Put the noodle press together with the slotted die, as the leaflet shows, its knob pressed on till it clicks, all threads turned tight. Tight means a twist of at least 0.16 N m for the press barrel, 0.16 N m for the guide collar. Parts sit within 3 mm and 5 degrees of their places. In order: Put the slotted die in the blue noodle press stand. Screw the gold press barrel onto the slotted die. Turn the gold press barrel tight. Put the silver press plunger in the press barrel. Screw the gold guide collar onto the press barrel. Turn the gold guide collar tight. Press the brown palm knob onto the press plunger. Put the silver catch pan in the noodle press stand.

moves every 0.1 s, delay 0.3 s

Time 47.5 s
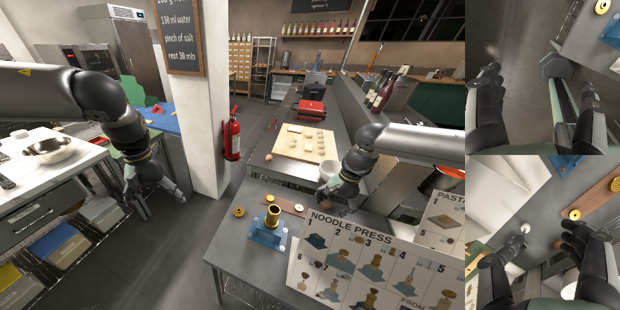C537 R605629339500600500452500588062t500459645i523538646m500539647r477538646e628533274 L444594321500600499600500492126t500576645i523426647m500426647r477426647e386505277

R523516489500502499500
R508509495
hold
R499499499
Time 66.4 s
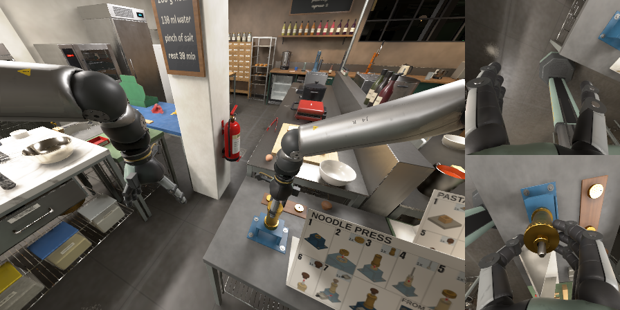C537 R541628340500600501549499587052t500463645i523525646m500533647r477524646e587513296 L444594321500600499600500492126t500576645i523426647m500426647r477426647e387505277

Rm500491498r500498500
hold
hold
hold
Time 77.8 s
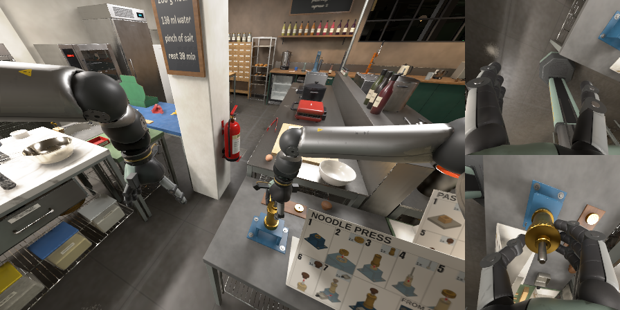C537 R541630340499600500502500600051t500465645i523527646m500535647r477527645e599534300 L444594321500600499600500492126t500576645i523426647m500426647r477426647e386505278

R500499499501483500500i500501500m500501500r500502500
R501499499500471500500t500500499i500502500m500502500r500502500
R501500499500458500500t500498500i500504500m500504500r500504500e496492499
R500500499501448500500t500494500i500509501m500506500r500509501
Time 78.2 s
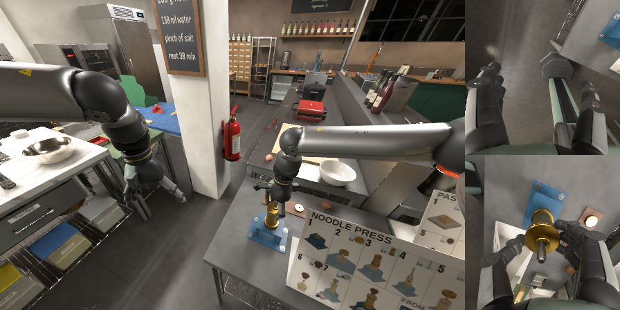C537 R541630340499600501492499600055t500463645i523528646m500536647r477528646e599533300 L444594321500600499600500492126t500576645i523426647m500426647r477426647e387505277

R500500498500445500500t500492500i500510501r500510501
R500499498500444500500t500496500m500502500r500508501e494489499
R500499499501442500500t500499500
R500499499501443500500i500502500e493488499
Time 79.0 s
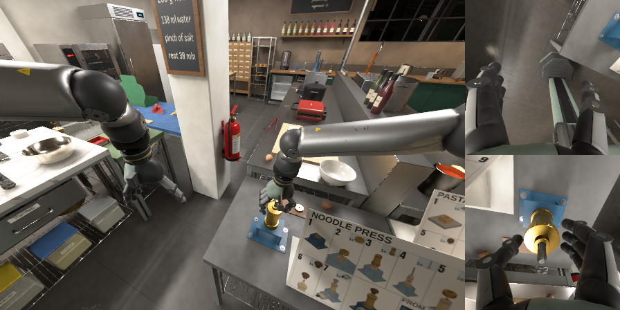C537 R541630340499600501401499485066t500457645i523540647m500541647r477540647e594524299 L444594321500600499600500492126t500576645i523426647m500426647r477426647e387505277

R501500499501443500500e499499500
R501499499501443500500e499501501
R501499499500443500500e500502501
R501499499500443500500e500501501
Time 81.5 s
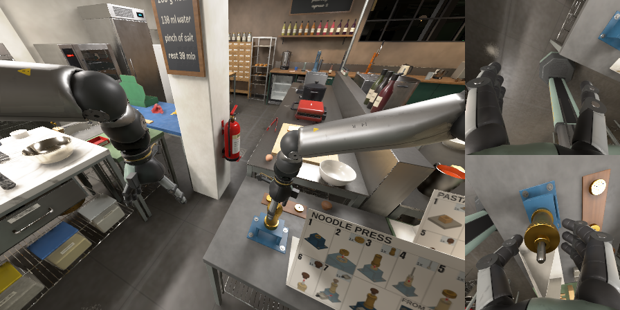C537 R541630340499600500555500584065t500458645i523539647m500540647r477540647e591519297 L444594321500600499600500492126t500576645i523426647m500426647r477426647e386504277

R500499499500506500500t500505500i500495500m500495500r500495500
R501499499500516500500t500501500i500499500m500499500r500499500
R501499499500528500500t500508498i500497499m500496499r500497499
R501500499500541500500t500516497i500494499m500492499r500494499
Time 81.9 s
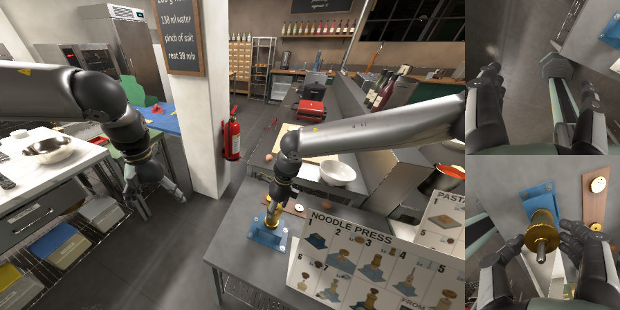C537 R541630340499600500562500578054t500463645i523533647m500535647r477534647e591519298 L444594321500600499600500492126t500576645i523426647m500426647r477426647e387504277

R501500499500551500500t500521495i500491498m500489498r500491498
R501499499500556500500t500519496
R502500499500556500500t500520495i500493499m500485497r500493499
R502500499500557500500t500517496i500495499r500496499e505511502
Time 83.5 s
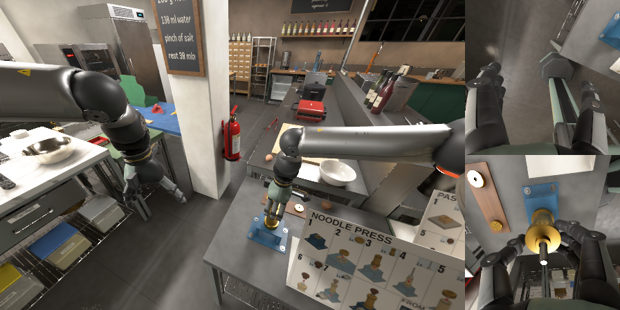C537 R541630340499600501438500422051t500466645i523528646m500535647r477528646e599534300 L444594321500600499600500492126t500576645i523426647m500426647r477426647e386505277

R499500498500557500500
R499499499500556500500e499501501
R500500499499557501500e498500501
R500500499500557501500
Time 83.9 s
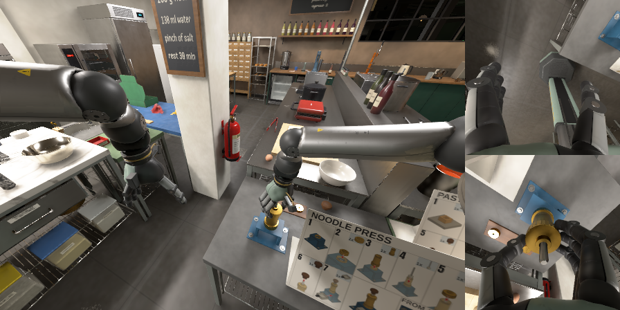C537 R541631340500600501400500505051t500465645i523528646m500535647r477528646e598533300 L444594321500600499600500492126t500576645i523426647m500426647r477426647e386505277

R499499499500556500500e498500501
R500500500499557500500e497499501
R500500500500556500500
R500499500500546500500
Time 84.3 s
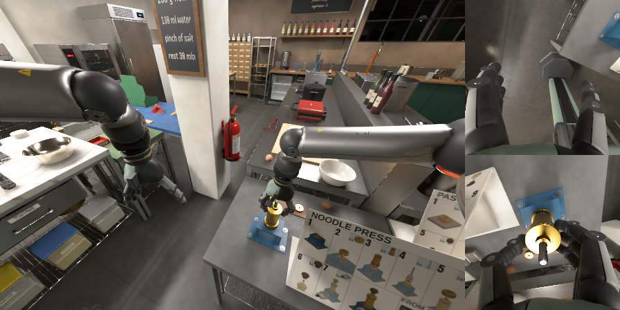C537 R541631340499600500431499572051t500465645i523528646m500535647r477528646e598534300 L444594321500600499600500492126t500576645i523426647m500426647r477426647e386505277

R500500500500536500500e502505501
R501500500500520500500
hold
R500499500500501500500
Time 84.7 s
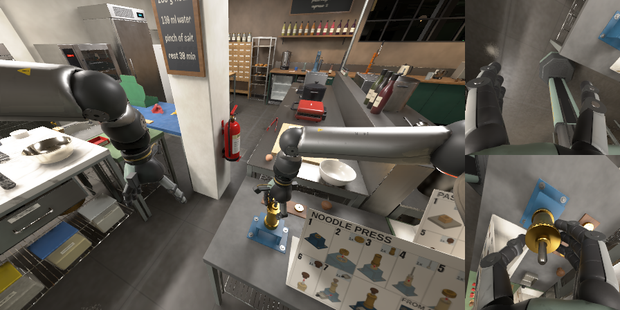C537 R541631340499600500494500600051t500465645i523528646m500535647r477528646e599536301 L444594321500600499600500492126t500576645i523426647m500426647r477426647e386504277

hold
hold
R501499500501498500500t500508499m500492499
R501498500501497500500t500503500m500497500r500500501
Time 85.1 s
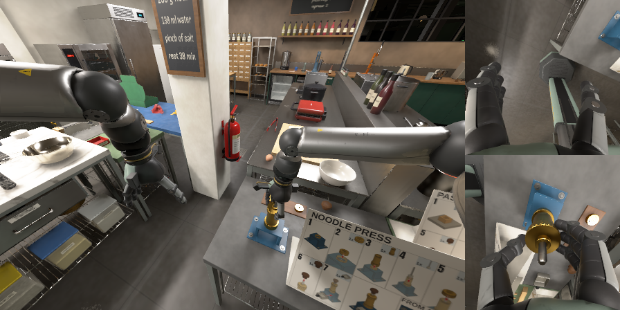C537 R541631340499600500500500600051t500465645i523528646m500535647r477528646e599536301 L444594321500600499600500492126t500576645i523426647m500426647r477426647e387505278

R500498500500496500500t500499500i500501500m500501500r500501500
R500499500500493500500
R501499500500483500500i500502500m500501500r500501500
R501499499500471500500t500500499i500502500m500502500r500502500
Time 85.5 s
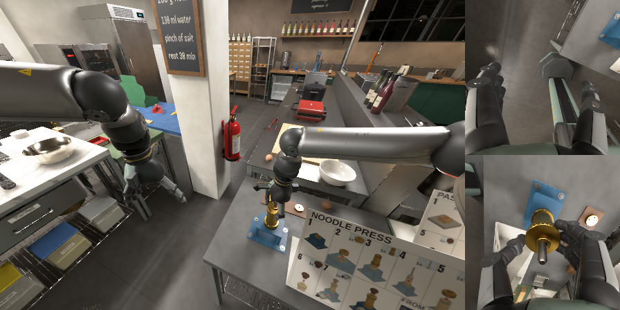C537 R541630340499600500497500600053t500464645i523528646m500535647r477528646e599536301 L444594321500600499600500492126t500576645i523426647m500426647r477426647e386505277

R501500499501459500500t500498500i500504500m500504500r500504500
R501500499501449500500t500494500i500509500m500507500r500510500e496491499
R500500499500443500500t500493500i500510500m500505499r500510500
R500499498500442500500t500496500m500502499e494488499
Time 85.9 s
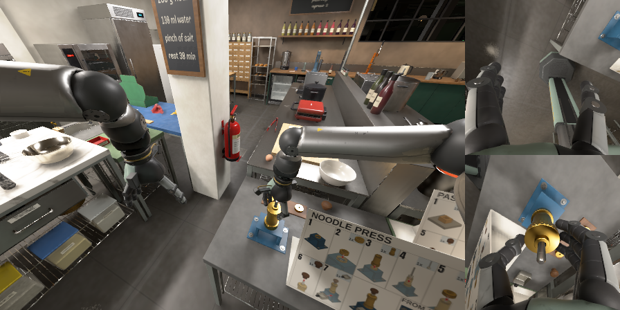C537 R541630340500600501457499590057t500462645i523530646m500537647r477530646e599534300 L444594321500600499600500492126t500576645i523426647m500426647r477426647e387505277

R500499498500444500500t500499500
R500499498501443500500m500499500
R501500498501442500500e493488499
R501499498500443500500r500501501
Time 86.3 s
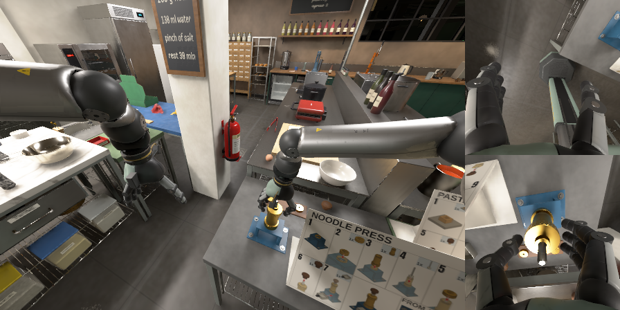C537 R540630340499600500404499527066t500457645i523540646m500541646r477539646e597529300 L444594321500600499600500492126t500576645i523426647m500426647r477426647e387504277

R500499499500443500500
R501500499501444500500e492490499
R501499499501443500500e497496499
R501499498500443500500
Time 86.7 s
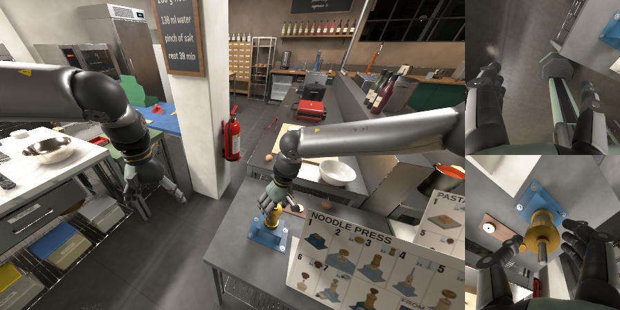C537 R540631340499600500417500444066t500457645i523540646m500541647r477541647e594524299 L444594321500600499600500492126t500576645i523426647m500426647r477426647e386505277

R501499499500443500500e501503501
R501499499501444500500
R501500499501453500500
R500499499501464500500e501503501
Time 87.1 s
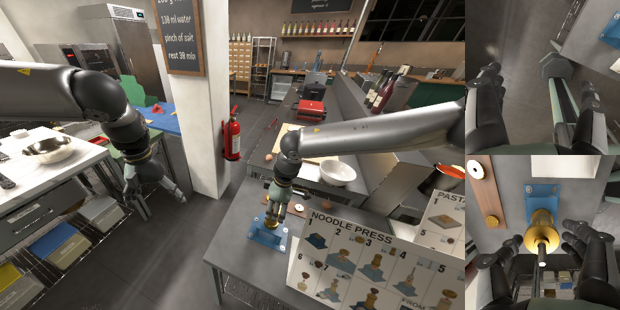C537 R541630340499600500490500401065t500457645i523540646m500541647r477541647e593523298 L444594321500600499600500492126t500576645i523426647m500426647r477426647e387504277

R500499499500480500500
hold
hold
hold
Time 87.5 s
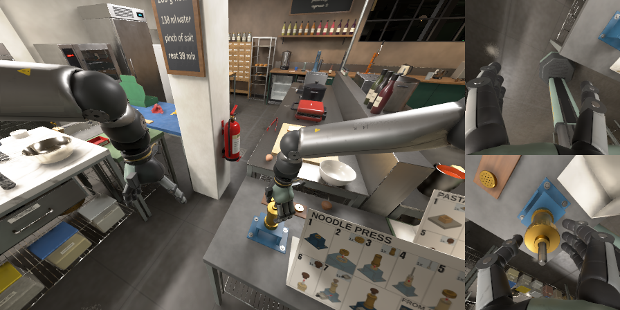C537 R541630340499600501542501409065t500457645i523540646m500541647r477541647e594523298 L444594321500600499600500492126t500576645i523426647m500426647r477426647e387505277

R501499498500501500500t500504500i500496500m500496500r500497500
R501499499500502500500t500507500i500493500m500493500r500493500
R500499499500504500500t500510500i500490500m500490500r500490500
R500499499500507500500i500494500m500494500r500494500
R500499499500516500500t500505499i500499500m500498499r500499499
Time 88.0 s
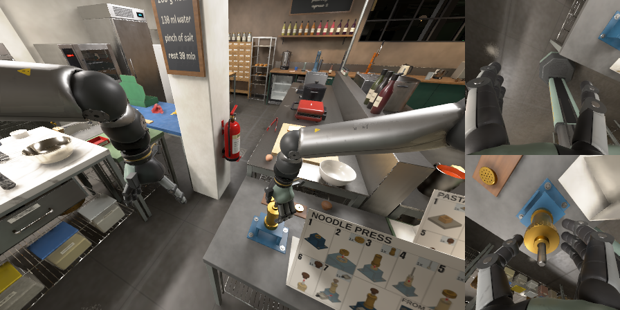C537 R541630340499600500541500409060t500460645i523537646m500538647r477538647e594523298 L444594321500600499600500492126t500576645i523426647m500426647r477426647e386504277

R501500498500527500500t500511498i500497500m500495499r500497499
R501500498500537500500t500518495i500494498m500490498r500493498
R500499498500544500500t500518496i500493499
R500499498500546500500t500520495i500492499m500486498r500492499
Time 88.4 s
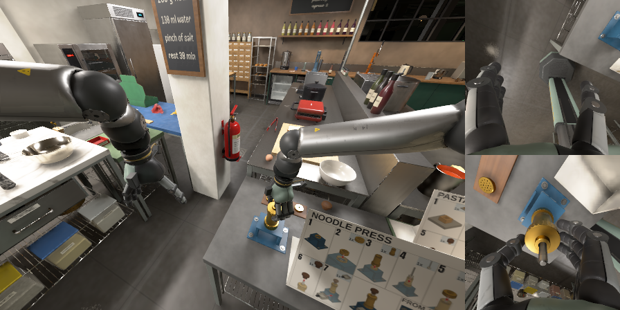C537 R541631340499600500518500402053t500464645i523532646m500535646r477532646e595525299 L444594321500600499600500492126t500576645i523426647m500426647r477426647e387504277

R500499497500545500500t500520495i500493499m500484497e503509502
R500499497500546500500m500483497
R499499498500547500500
R499499498500546501500e502509502
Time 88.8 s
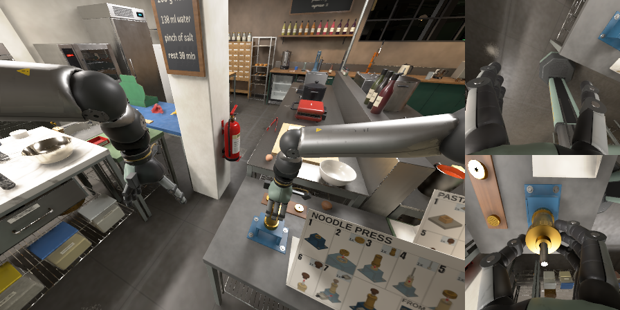C537 R541631340499600501453500412051t500466644i523527646m500535646r477527646e597529299 L444594321500600499600500492126t500576645i523426647m500426647r477426647e386504277

R499499498500547501500
R499499499499547500500
R499499499499546500500e497500502
R499499499500546500500e496496501
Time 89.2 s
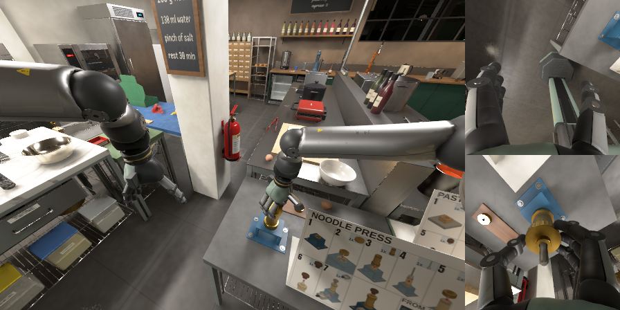C537 R541631340499600501407499464051t500466644i523527646m500535646r477527646e599533300 L444594321500600499600500492126t500576645i523426647m500426647r477426647e386504277

R499499499500546500500
R499499500500546500500e499502501
R499499500500545500500e496497501
R500499499500492500500e500502501
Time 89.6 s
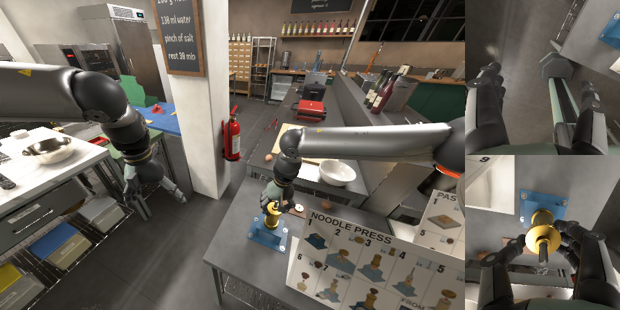C537 R541631340499600500405499532051t500466644i523527646m500535646r477527646e599534300 L444594321500600499600500492126t500576645i523426647m500426647r477426647e386505277

hold
hold
hold
hold
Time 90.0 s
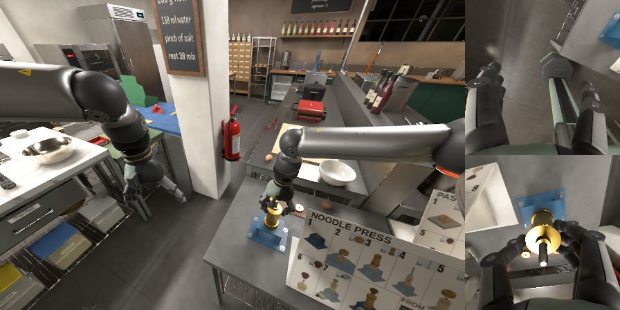C537 R541631340499600500409499543051t500466644i523526645m500535647r477527646e599535300 L444594321500600499600500492126t500576645i523426647m500426647r477426647e386505277

R500499500500509500500e497499501
R499499501500519500500e494494501
R499499501500522500500
R499499501500521500500
R500499501500513500500
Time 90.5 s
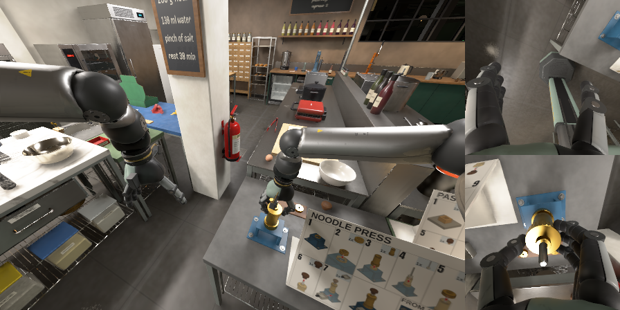C537 R541631340499600500414499551050t500466644i523526645m500535647r477527646e598533300 L444594321500600499600500492126t500576645i523426647m500426647r477426647e386505277

R500499501501506500500i500498500m500484497r500494498
hold
hold
Rt500515497m500488498r500495499
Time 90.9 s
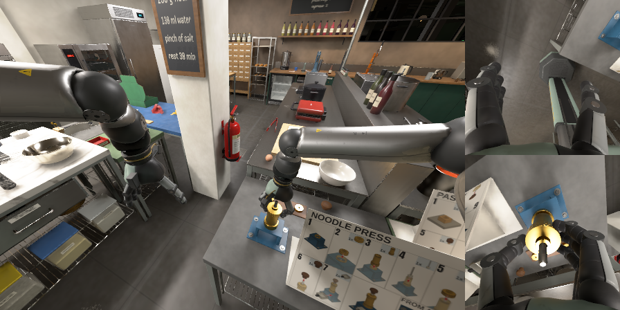C537 R540631340499600500427500569051t500466645i523525645m500535647r477527646e598534301 L444594321500600499600500492126t500576645i523426647m500426647r477426647e386505278

R500498502t500505500i500499500m500496500r500498500
Rt500499500i500501500m500501500r500501500
R500498501
R500497500t500500499i500501500m500501500r500502500
R501496500i500501500m500502500r500502500
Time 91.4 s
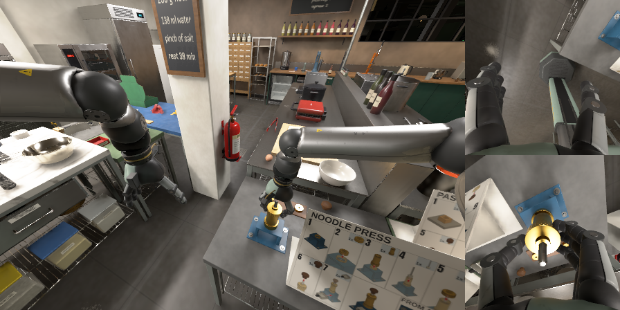C537 R540631340499600500428499569053t500464645i523526646m500535647r477527646e598534301 L444594321500600499600500492126t500576645i523426647m500426647r477426647e386505278

R502490503500500500500t500499500i500503500m500504500r500504500
R506485509501498499500t500496500i500510500m500507500r500509500e497489498
R518488523501497499500t500491500i500515501m500509500r500513501e496491499
R530497537502496498500t500488500i500516501m500511500r500514501e495499502
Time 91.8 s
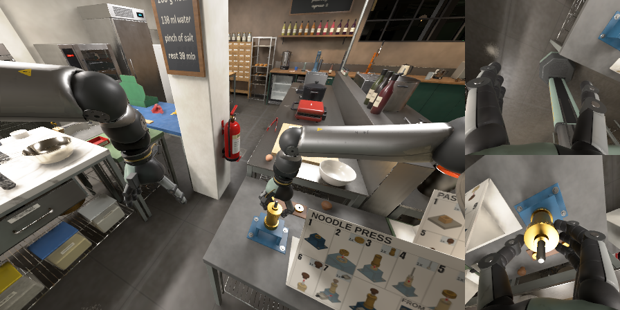C537 R541628342499600500428499569059t500461645i523528646m500538647r477531646e598533300 L444594321500600499600500492126t500576645i523426647m500426647r477426647e386505277

R540508540502495498500t500488500i500515500m500511500r500513500e498506503
R545517534502495498500t500488500i500513500m500511500r500512500e501510503
R549521528502495498500t500493500r500509500
R550522522503495498500m500503500
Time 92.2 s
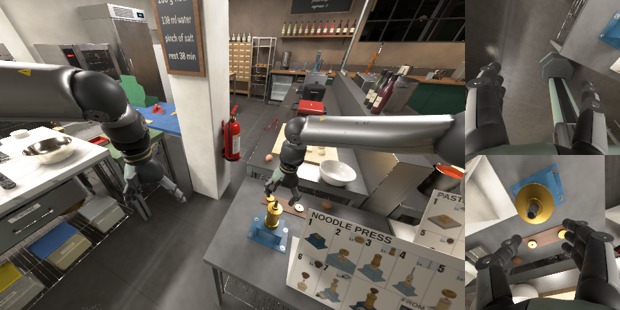C537 R552627355501600502424499565079t500451645i523545647m500549647r477545647e598531300 L444594321500600499600500492126t500576645i523426647m500426647r477426647e387505277

R551522517503495498500
R554522515503495498500m500499500
R553522511503496499500e515521496
R554523509503496498500e517528495
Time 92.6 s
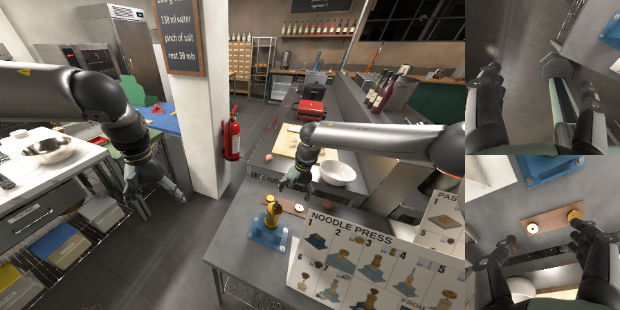C537 R574637366504600505419500559092t500445645i523553647m500555647r477553647e601537300 L444594321500600499600500492126t500576645i523426647m500426647r477426647e386505277

R556524506503495498500
R555523504503495498500
R554522502503495498500e511523494
R552522500502495498500
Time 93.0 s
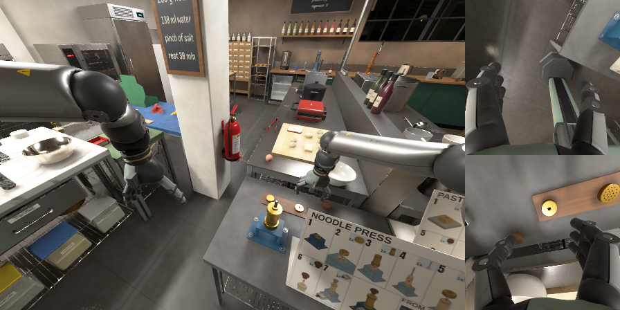C537 R598648371505599509415500553092t500445645i523553647m500554647r477554647e609547297 L444594321500600499600500492126t500576645i523426647m500426647r477426647e386505277

R541519499502496499500
R525513499502498499500
R512507498
hold
